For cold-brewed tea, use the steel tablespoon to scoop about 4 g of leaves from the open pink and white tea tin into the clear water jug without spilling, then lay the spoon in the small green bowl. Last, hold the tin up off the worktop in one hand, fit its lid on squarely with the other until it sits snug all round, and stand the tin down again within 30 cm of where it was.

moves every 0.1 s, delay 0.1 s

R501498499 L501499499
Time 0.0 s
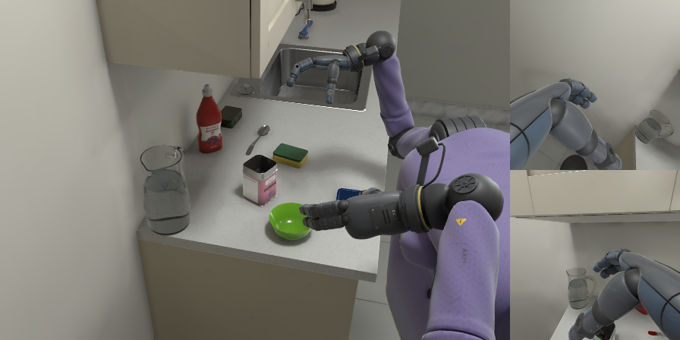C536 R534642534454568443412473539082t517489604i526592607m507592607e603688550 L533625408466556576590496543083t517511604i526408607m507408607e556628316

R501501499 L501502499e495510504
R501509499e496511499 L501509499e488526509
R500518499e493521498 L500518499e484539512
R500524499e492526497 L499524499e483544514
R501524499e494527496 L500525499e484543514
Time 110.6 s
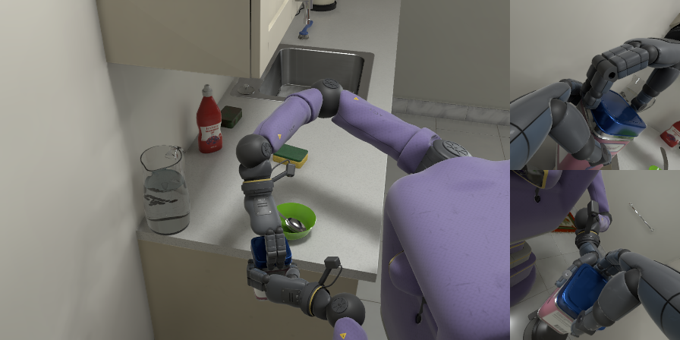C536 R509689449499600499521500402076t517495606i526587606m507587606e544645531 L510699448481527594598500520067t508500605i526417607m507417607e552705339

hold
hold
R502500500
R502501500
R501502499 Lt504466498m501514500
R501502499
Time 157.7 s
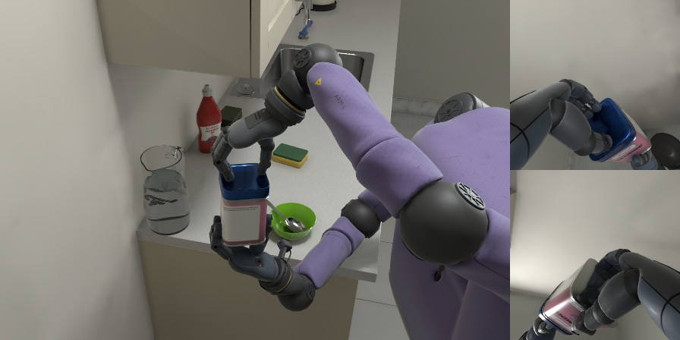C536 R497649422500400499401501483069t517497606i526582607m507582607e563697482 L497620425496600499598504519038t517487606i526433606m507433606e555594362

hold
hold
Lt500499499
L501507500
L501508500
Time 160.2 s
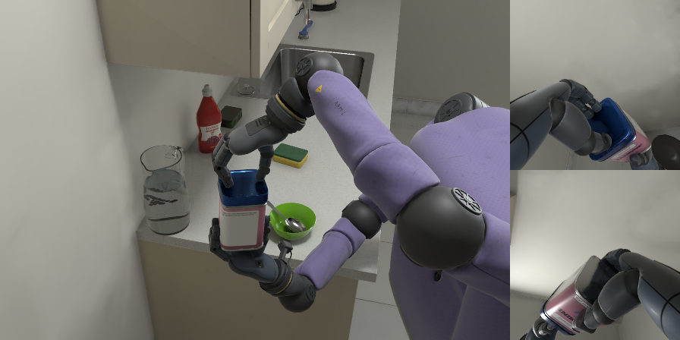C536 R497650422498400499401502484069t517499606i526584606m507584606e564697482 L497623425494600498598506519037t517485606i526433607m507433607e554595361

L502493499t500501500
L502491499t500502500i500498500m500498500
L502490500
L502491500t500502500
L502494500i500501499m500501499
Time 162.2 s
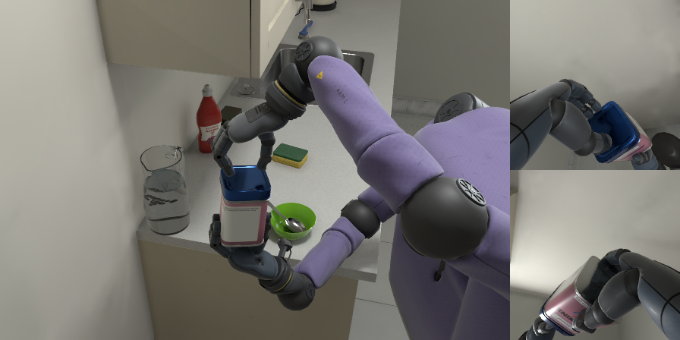C536 R497648422500400500401500484069t517499607i526584606m507584606e563697482 L497618425496600498598504519038t517486606i526433606m507433606e555593363

hold
hold
hold
hold
hold
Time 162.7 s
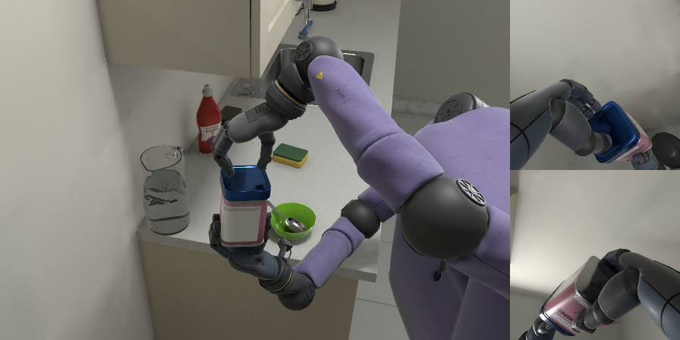C536 R497648422500400500401500484069t517499607i526584606m507584606e563697482 L497618425496600498598504519038t517486606i526433606m507433606e555593363

hold
hold
hold
hold
hold
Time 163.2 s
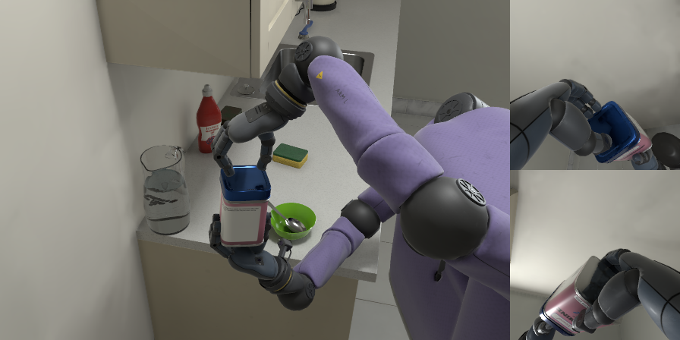C536 R497648422500400500401500484069t517499607i526584606m507584606e563697482 L497618425496600498598504519038t517486606i526433606m507433606e555593363

hold
hold
hold
hold
hold
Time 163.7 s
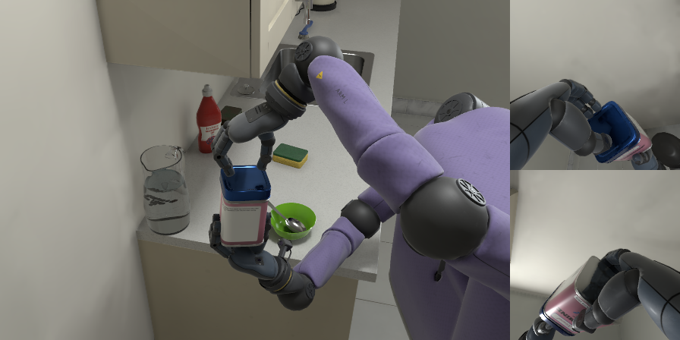C536 R497648422500400500401500484069t517499607i526584606m507584606e563697482 L497618425496600498598504519038t517486606i526433606m507433606e555593363

hold
hold
hold
hold
hold
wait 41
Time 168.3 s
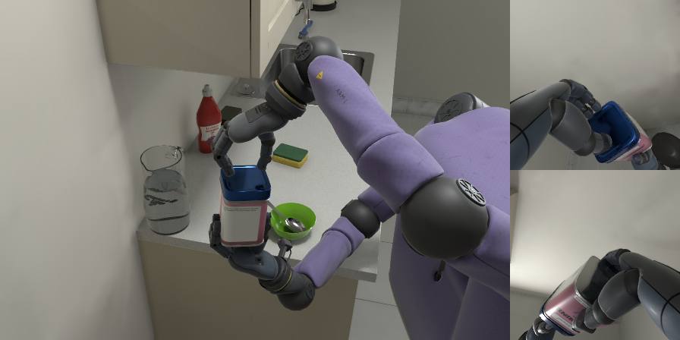C536 R497648422500400500401500484069t517499607i526584606m507584606e563697482 L497618425496600498598504519038t517486606i526433606m507433606e555593363

hold
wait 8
Lt500501500i500499500m500499500
Lt500513500i500487500m500487500
L502499499501500501500t500522499i500475500m500478500
L502499499502500501500t500527495i500472497m500473497
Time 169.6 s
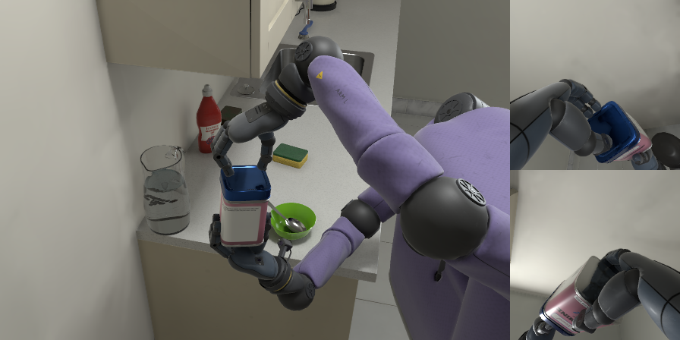C536 R497648422500400500401500484069t517499607i526584606m507584606e563697482 L497618425496600498598504519044t517489606i526430607m507430607e555593363

L502499500502501501500i500481496m500481496
L502499500503501502500t500511496
L502500500503500503500
L503500499503500503500
L503500499503500502500
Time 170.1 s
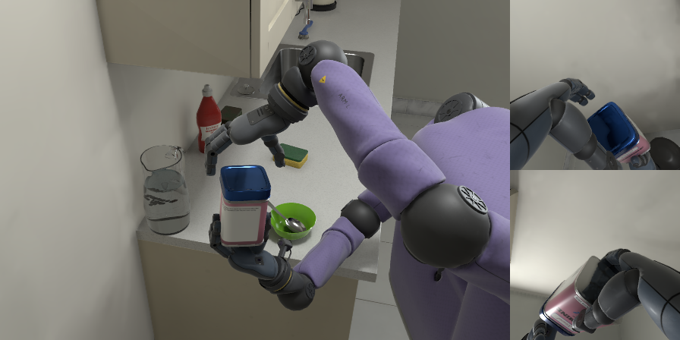C536 R497648422500400500401500484069t517499607i526584606m507584606e563697482 L498618425493600502598506519083t517516601i526402603m507402603e555594360

L502499500503500502500e501499494
L502499500503501502500
L502499500503500502500
L502500500503500502500
hold
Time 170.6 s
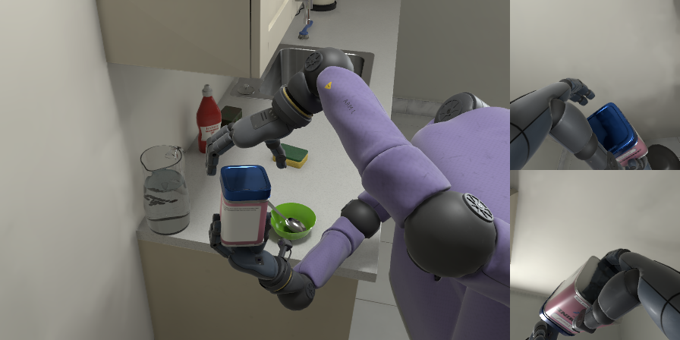C536 R497648422500400500401500484069t517499607i526584606m507584606e563697482 L498619425489599508598509519083t517517601i526402603m507402603e555594356

L502499499
L502500500
L501503500
L501506499
L501508499
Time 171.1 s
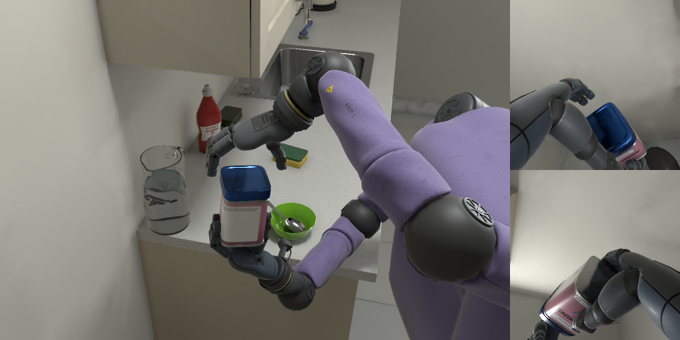C536 R497648422500400500401500484069t517499607i526584606m507584606e563697482 L498620425488599509598510519083t517517601i526402603m507402603e554595355

L501509499
L501509500
L501507500
L501504499
L501501499
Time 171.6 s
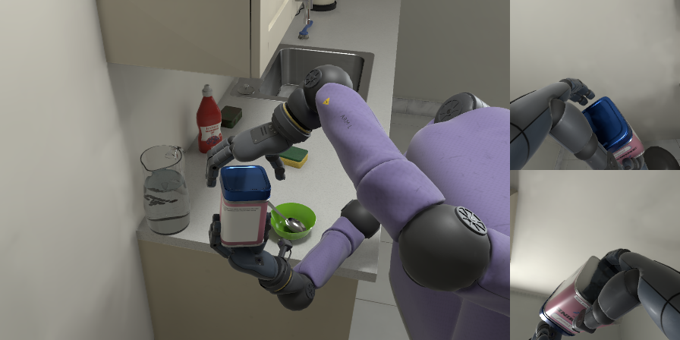C536 R497648422500400500401500484069t517499607i526584606m507584606e563697482 L498625425488599509598510519083t517517601i526402603m507402603e553596354

hold
hold
Lt500494503i500505503m500505503
hold
Lt500494503i500505503m500505503
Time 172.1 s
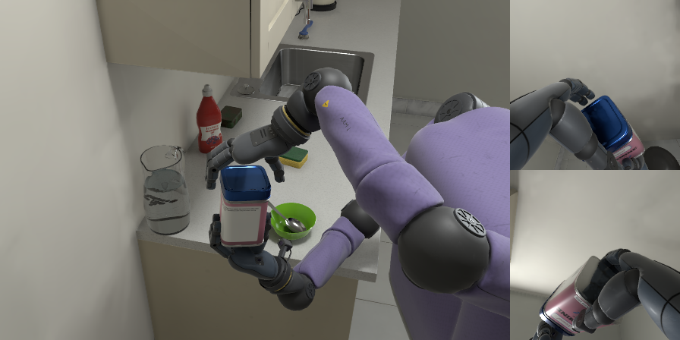C536 R497648422500400500401500484069t517499607i526584606m507584606e563697482 L497625425488599509598510519083t517516602i526403604m507403604e553597354

Lt500494502i500505501m500505501
Li500505501m500505501
Lt500497501i500505500m500505500
Li500505500m500505500
Li500505500m500505500
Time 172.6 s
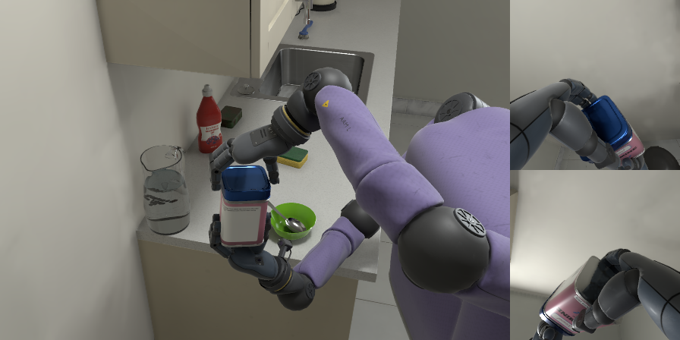C536 R497648422500400500401500484069t517499607i526584606m507584606e563697482 L497625425488599509598510519082t517509605i526411607m507411607e553597354

Lt500492502m500502501
Lt501478503i500512501m500506501
L502499500t501466502i500521500m500510501
Lt501463501i500525499m500513501
Lt501464500i500526499m500515501
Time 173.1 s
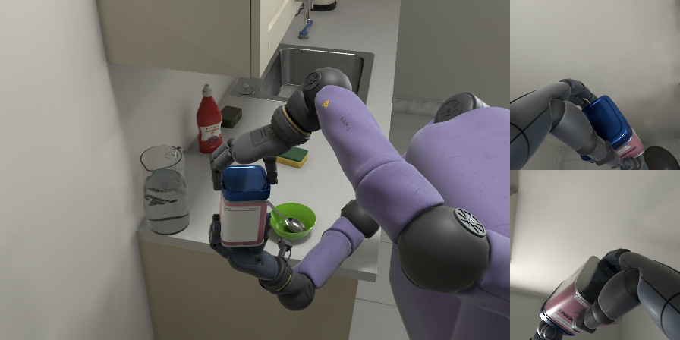C536 R497648422500400500401500484069t517499607i526584606m507584606e563697482 L497625425489599509598509519076t517505606i526413607m507413607e553597354

Lt501465500
hold
hold
hold
hold
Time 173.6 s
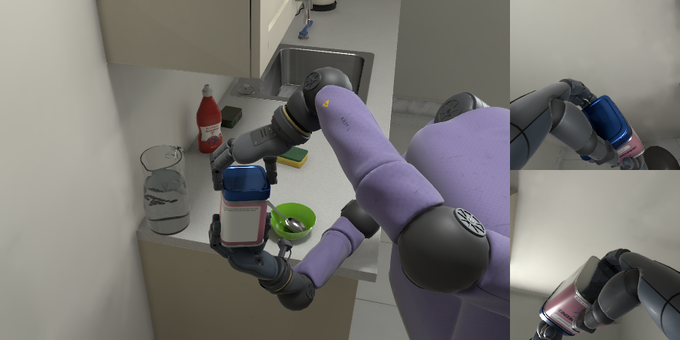C536 R497648422500400500401500484069t517499607i526584606m507584606e563697482 L498625425489599509598509519076t517505606i526413607m507413607e553597354

hold
hold
hold
hold
L501498500
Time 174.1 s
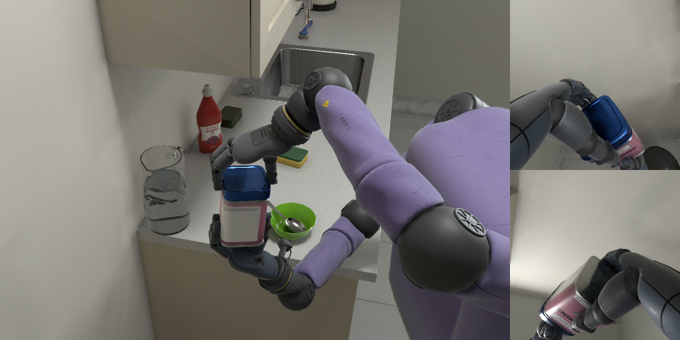C536 R497648422500400500401500484069t517499607i526584606m507584606e563697482 L498625425489599509598509519076t517505606i526413607m507413607e553597354

L501496500
L502495500
L502494500
hold
hold
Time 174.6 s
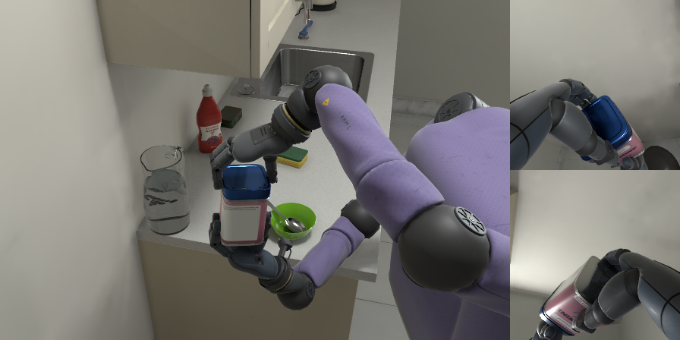C536 R497648422500400500401500484069t517499607i526584606m507584606e563697482 L498624425489599509598509519076t517505606i526414607m507414607e553596354

hold
hold
hold
hold
hold
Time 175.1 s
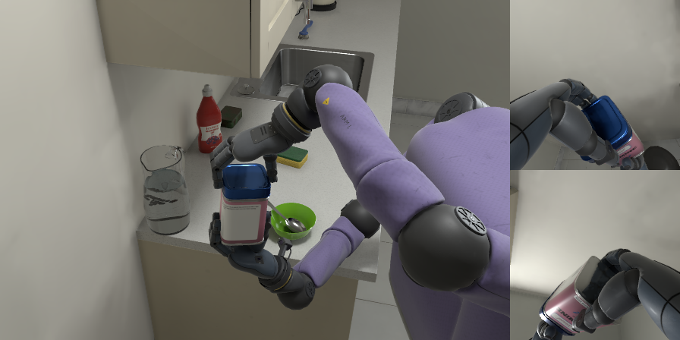C536 R497647422500400500401500484069t517499607i526584606m507584606e563697482 L498624425489599509598509519076t517505606i526414607m507414607e553596354

hold
hold
hold
hold
hold
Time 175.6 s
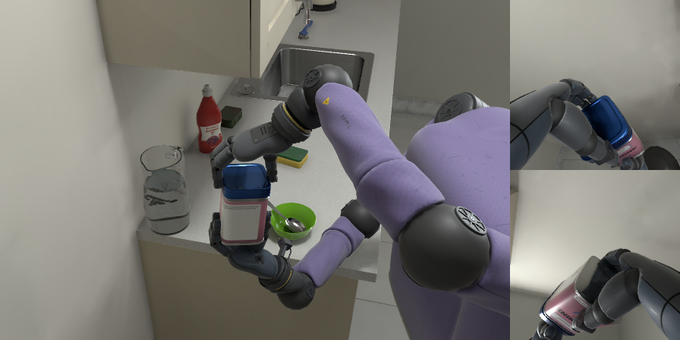C536 R497647422500400500401500484069t517499607i526584606m507584606e563697482 L498624425489599509598509519076t517505606i526414607m507414607e553596354

hold
hold
hold
hold
hold
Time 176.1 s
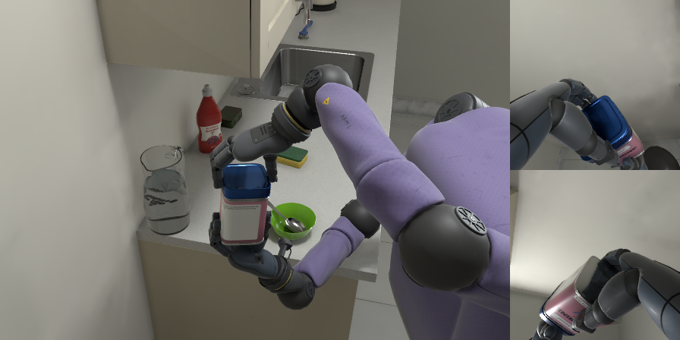C536 R497647422500400500401500484069t517499607i526584606m507584606e563697482 L498624425489599509598509519076t517505606i526414607m507414607e553596354

hold
hold
hold
hold
hold
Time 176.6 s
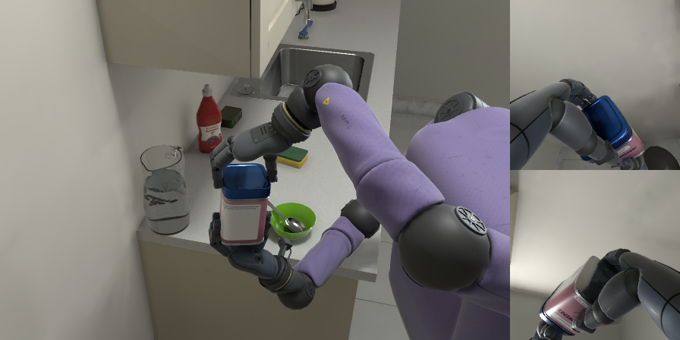C536 R497647422500400500401500484069t517499607i526584606m507584606e563697482 L498624425489599509598509519076t517505606i526414607m507414607e553596354

hold
hold
Lt500466500
hold
hold
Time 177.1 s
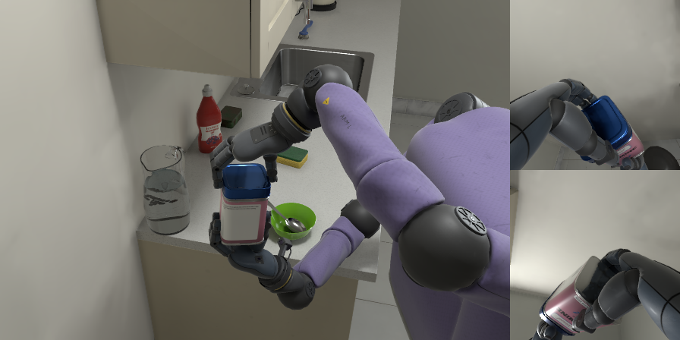C536 R497647422500400500401500484069t517499607i526584606m507584606e563697482 L498624425489599509598509519076t516505606i526414607m507414607e553596354

hold
hold
hold
hold
hold
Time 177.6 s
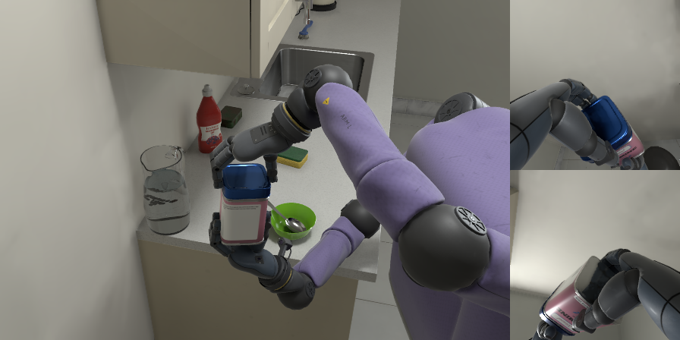C536 R497647422500400500401500484069t517499607i526584606m507584606e563697482 L497624425489599509598510519076t516505606i526414607m507414607e553596354

hold
hold
hold
hold
hold
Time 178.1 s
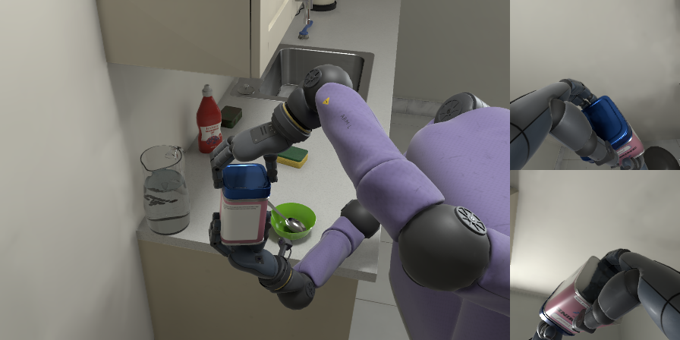C536 R497647422500400500401500484069t517499607i526584606m507584606e563697482 L498624425489599509598510519076t516505606i526414607m507414607e553596354

hold
hold
hold
hold
hold
